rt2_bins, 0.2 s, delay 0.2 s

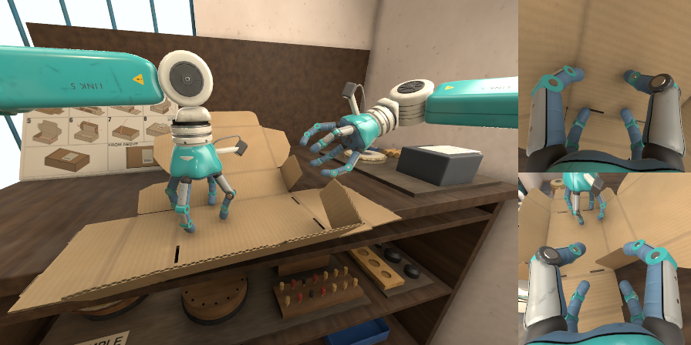R 539 -157 99, -3 87 -49, 74 -31 -60, 66, tips 0 -40 123, 40 0 124, 0 40 123, -40 0 123. L 472 73 18, 0 0 -100, -24 -97 0, 65, tips 0 40 123, 42 0 124, 0 -38 123, -42 0 124. Base. Head -5 21. Camera 171 -8 203, 93 -7 -35, -8 -100 0

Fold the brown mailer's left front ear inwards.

0 119 122 139 97 126 146 121 128 128 128 128 128 128 128 128 128 128 128 128 119 138 147 96 116 104 123 128 128 128 127 128 128 128 128 128 130 128 128 128 128 128 128 128
